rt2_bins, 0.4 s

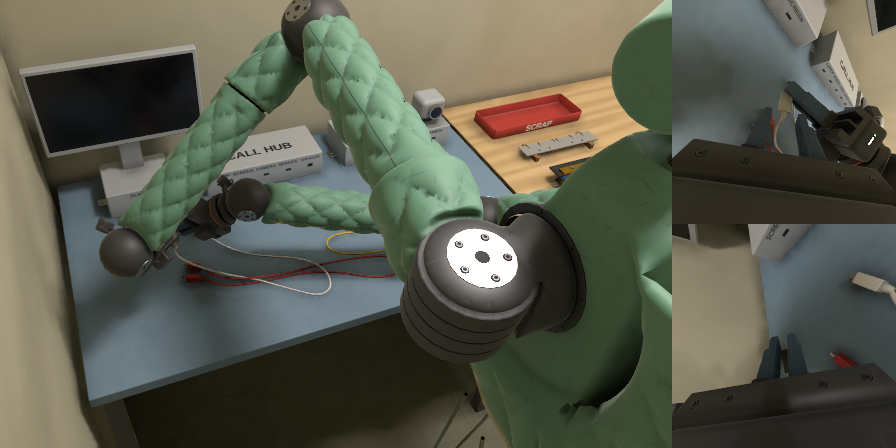R 737 492 93, 41 73 -56, 8 -63 -77, 11. L 680 511 115, 65 -39 -65, 15 -78 61, 34. Base. Camera -269 584 1042, 65 -32 -69, -39 -92 5

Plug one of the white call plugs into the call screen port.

0 128 128 128 131 130 124 255 129 127 125 127 127 128 177 128 128 128
